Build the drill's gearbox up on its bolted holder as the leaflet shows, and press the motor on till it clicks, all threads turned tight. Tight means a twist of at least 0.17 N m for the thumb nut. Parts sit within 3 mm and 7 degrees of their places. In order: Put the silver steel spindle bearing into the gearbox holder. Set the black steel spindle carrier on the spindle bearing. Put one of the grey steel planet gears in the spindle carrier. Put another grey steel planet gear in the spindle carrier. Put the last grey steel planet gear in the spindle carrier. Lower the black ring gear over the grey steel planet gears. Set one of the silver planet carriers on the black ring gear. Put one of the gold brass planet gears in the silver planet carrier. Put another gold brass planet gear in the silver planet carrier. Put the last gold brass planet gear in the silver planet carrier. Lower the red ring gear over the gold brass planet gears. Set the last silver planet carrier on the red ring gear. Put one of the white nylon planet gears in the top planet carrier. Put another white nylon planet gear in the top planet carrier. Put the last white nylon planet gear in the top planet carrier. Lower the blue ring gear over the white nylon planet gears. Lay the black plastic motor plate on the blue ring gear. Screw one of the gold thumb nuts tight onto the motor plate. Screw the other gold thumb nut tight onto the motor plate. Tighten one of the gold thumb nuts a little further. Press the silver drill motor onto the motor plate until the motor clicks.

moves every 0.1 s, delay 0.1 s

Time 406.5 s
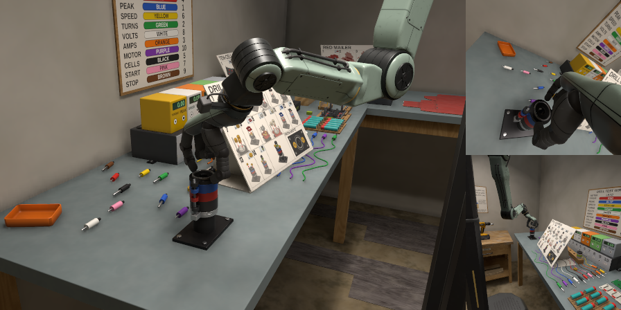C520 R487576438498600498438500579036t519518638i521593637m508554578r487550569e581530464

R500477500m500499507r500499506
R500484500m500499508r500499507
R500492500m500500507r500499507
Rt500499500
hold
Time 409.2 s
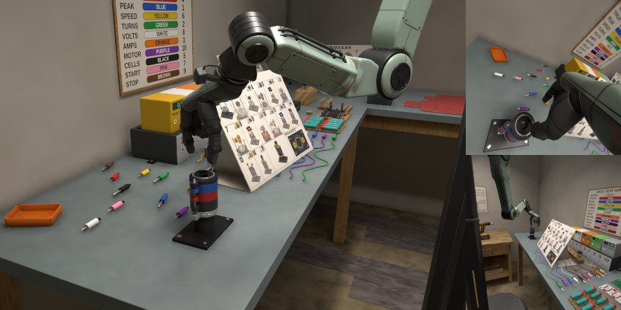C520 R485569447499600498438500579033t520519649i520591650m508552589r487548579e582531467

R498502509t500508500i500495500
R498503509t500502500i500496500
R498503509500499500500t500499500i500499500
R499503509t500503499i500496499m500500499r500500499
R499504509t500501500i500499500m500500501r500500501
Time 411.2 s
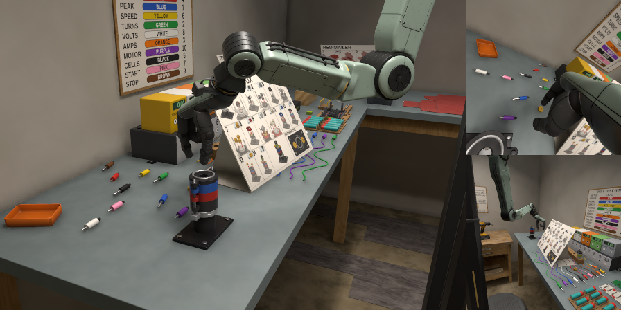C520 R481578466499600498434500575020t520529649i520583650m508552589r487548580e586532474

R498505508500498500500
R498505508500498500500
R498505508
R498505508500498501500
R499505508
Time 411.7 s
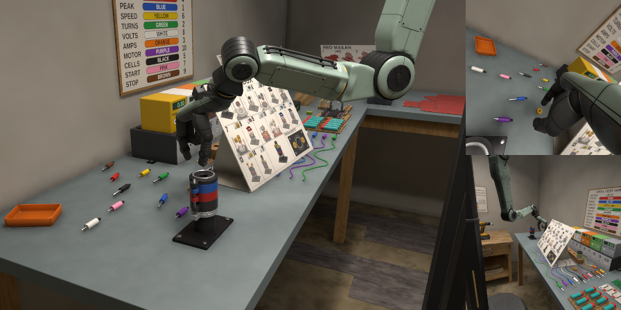C520 R479580471500600498431501573020t520529649i520583650m508552589r487548580e586533475

R499505508501498500500
R499505508501497500500
R498506508500497500500
R498506508500498500500
R498506507500498500500
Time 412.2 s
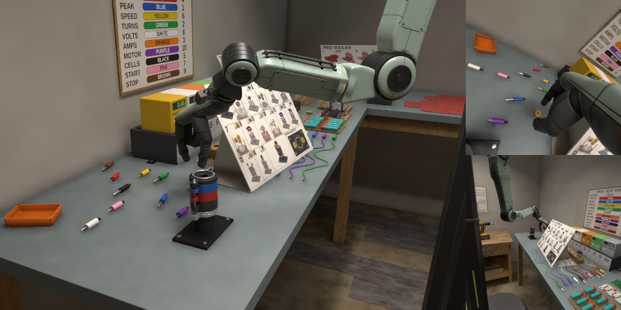C520 R478584475499600499428500569020t520529649i520583650m508552589r487548580e588533477

R499506507500497500500
R499506508
R499506507500498500500
R498506506500497500500
R498506507501497500500
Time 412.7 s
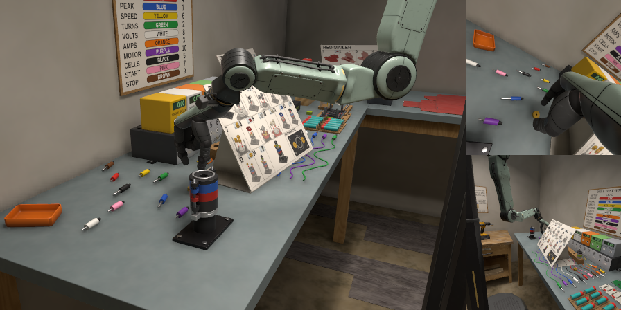C520 R478587480500600499424501566020t520529649i520583650m508552589r487548580e588533478

R499506507501497501500
R499507506500497501500
R499508506500497500500
R499508506500497500500
R498507506500497500500
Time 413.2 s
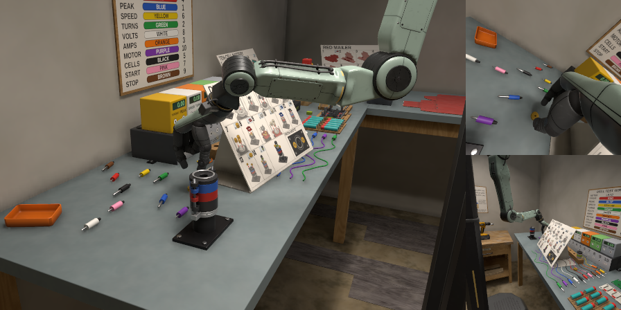C520 R477591483500600499421500561020t520529649i520583650m508552589r487548580e589533479

R499507506500498500500
R499508505500498500500
R500509504500498500500
R499509503500498500500
R500509503
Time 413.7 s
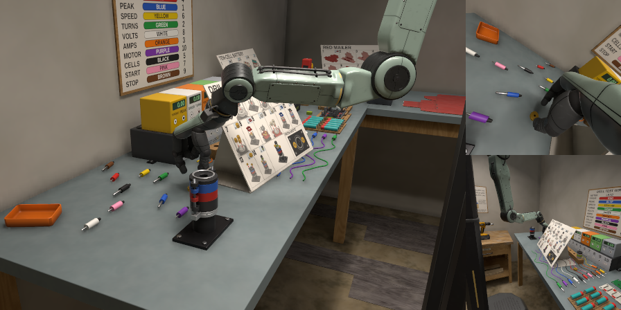C520 R476595486500600499418501558020t520529649i520583650m508552589r487548580e589533479

R499509502500499501500
R500507501
hold
hold
R500500500
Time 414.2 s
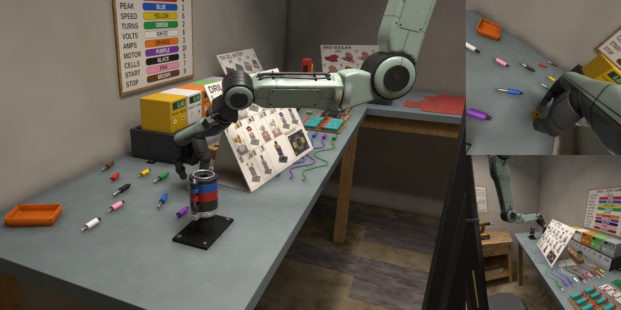C520 R476599487500600499417500556020t520529649i520583650m508552589r487548580e589533480

hold
R500503501501500499500
R500507501
R500510500
R500511500
R499510500
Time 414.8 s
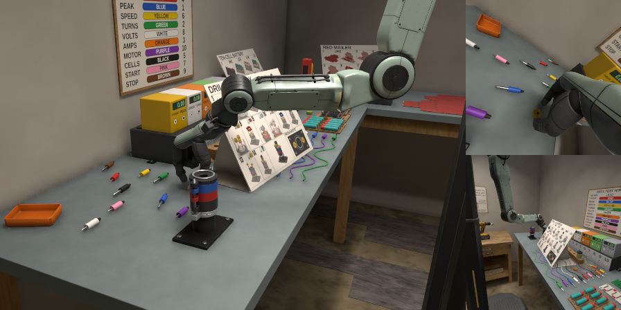C520 R476603487501600500417500556020t520529649i520583650m508552589r487548580e588533479

R500509500
R500506500
hold
R500501500
hold
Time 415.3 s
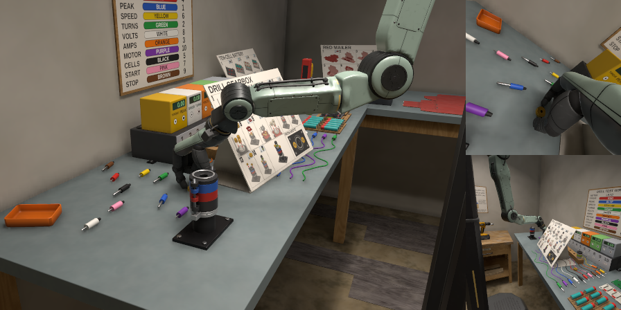C520 R476606487500600500417500556019t520529649i520583650m508552589r487548580e588533479

hold
Rt500503500i500498500
Rt499505500i500496500
hold
Rt499504500i500495500
Rt500504500i500495500
Rt500504500i500495500
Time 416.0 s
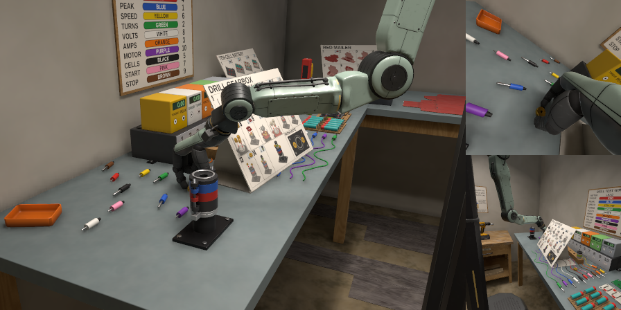C520 R476606487500600500417500556014t519534649i520581650m508552589r487548580e588533479

Rt501504500i501494500
Rt500504500i501494500
Rt500500499i500497499
Rt501504499i501494498m500500498r500500498
Rm501500496r500500496
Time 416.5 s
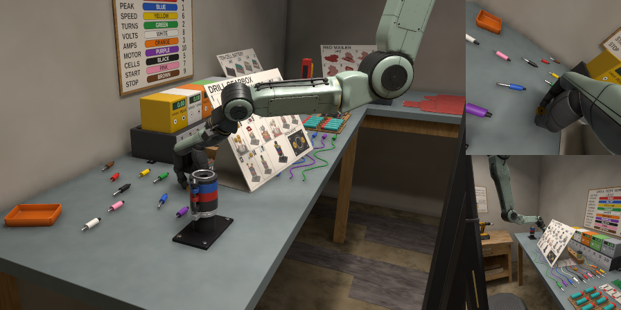C520 R476606487500600500417500556009t519537649i521578651m507552589r487548580e588533479

Rt501506499
R501498500m500500496r500500496
R501494500m500500496r500500497
R499490500m500500496r500500497
R500489499m500500497r500501497
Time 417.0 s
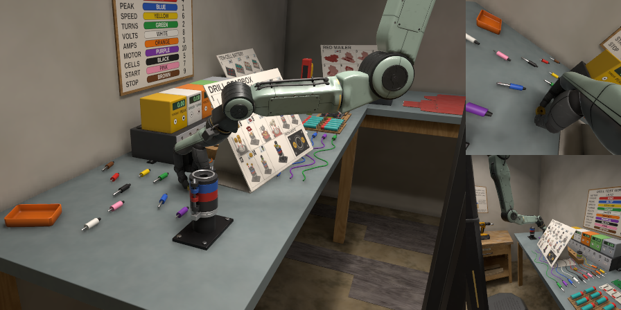C520 R476605487500600500417500556008t519537649i521577650m508552584r487548574e588533479

R501487496500497500500
R503483492500494500500
R505479487500491500500
R507478482500488500500
R507477478500485500500
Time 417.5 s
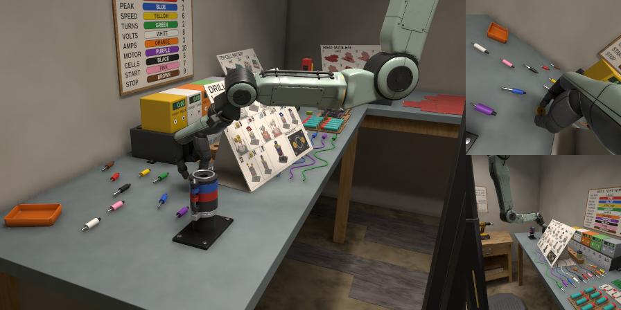C520 R477596483500600500413500549008t519537649i521577650m508552581r487549572e592534479

R508478476500484499500
R508479476500484499500
R508479476499483500500
R509480475499483500500
R508481476499483499500
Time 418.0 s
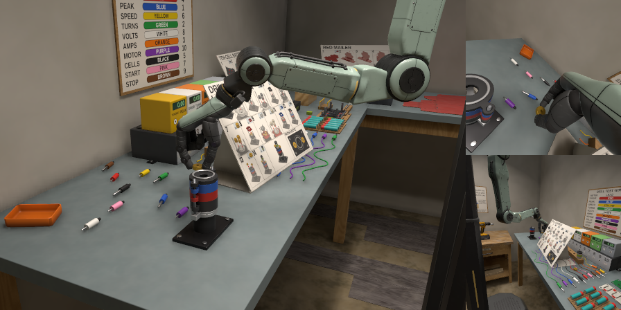C520 R482584470500600501402500520008t519537649i521577650m508552581r487549572e597534480

R508482476499483499500
R508483475500484500500
R508484475500484500500
R508485476499483499500
R508487477499484499500
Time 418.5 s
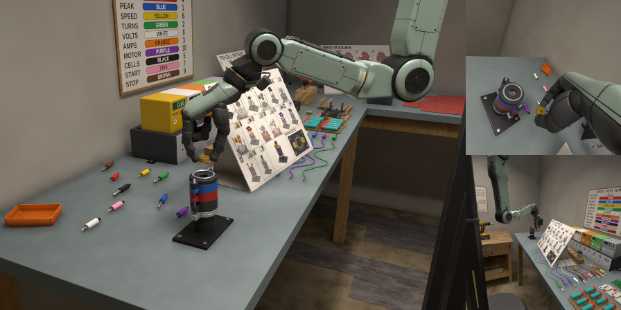C520 R487573455500600501401500485008t519537649i521577650m508552581r487549572e599534479

R507491479499486499500
R505495484499489499500
R504500488499492500500
R503503492499495500500
hold
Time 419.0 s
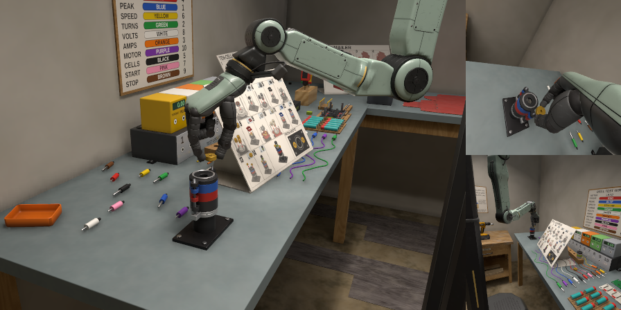C520 R490570446500600501406500465008t519537649i521577650m508552581r487549572e598534479

hold
hold
R500503501
R500506502500499500500
R500506501
R500505500500502500500
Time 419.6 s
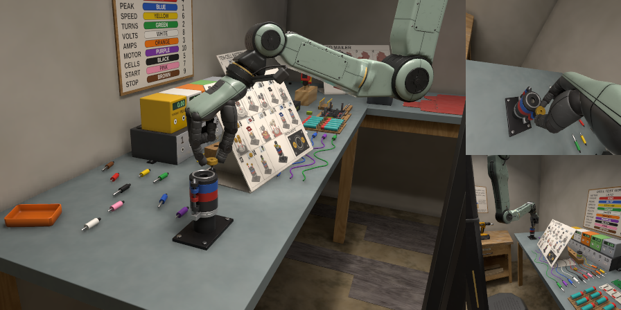C520 R491572446500600500407500463008t519537649i521577650m508552581r487549572e599534479

R501503500500513500500
R501501500500524500500
R500500500500528500500
R500500500500529500500
R500500500501529500500
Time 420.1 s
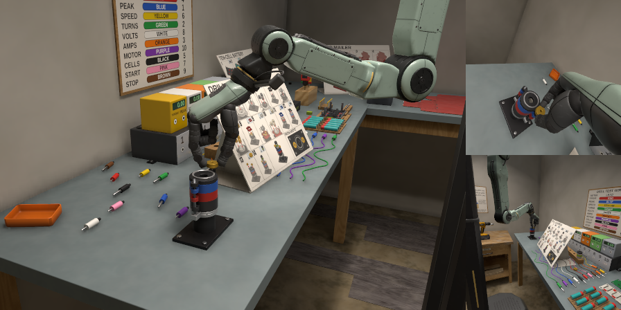C520 R491573446500600500400500492008t519537649i521576650m508552581r487549572e600534479

R500500500501530500500t503506499m500501499r500501499
R500500499500528500500
R500500499500517500500
R500500500501506500500
hold
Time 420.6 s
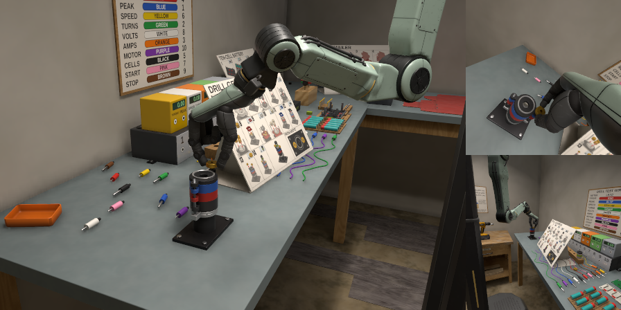C520 R491573446500600500409500541008t520537649i521576650m508553580r487550571e596534476

hold
R504501510t501504499i500498500
R506502519t500501500i500499500
R500502518t498500500i500501500
R491501506t499496500m500500502r500499502
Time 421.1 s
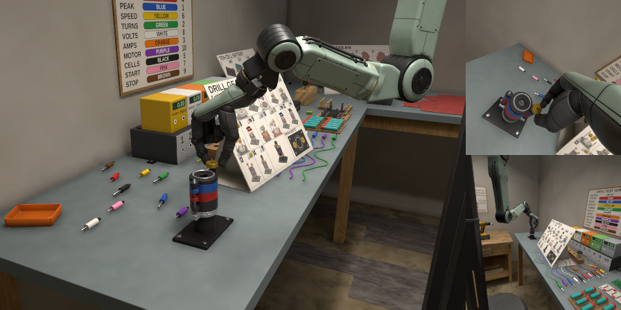C520 R492574450500600500409500541006t521539648i521575650m508553580r487550571e598534477

R483498482t499497500r500499505
R482497463m500500503r500499506
R497496465t506502500m500500503r500499505
R513498481t510510499
R524502513m500500503r500500502
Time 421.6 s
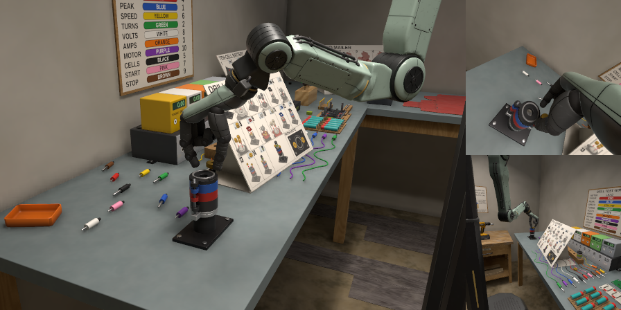C520 R488573441500600500409500541013t518532649i521577650m508553583r487549577e591533473

R521503537t500501500r500500502
R504504536i499498500m500500503
R487502518i499492499
R476498486i500498500m500500502
R478497463m500500502
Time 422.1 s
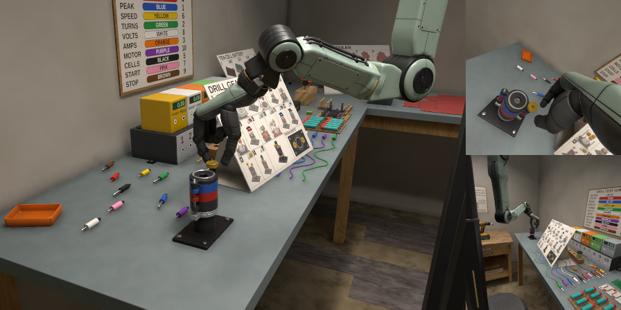C520 R492574452500600500409500541010t520536649i521577650m508553587r487549579e598534477

R496497465500500500500
R514498482t510511499
R524502514t502503500
R522503537i500497499m500499501
R504502534i499496499
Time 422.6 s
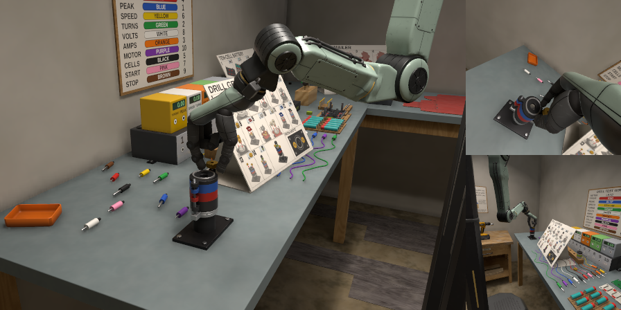C520 R492573442500600500409500541011t520536649i521580651m508553589r487549579e596534475

R486501516i500493498
R475499486i500498500
R478497463i500500501
R496496464i500501500
R514497482t510511499
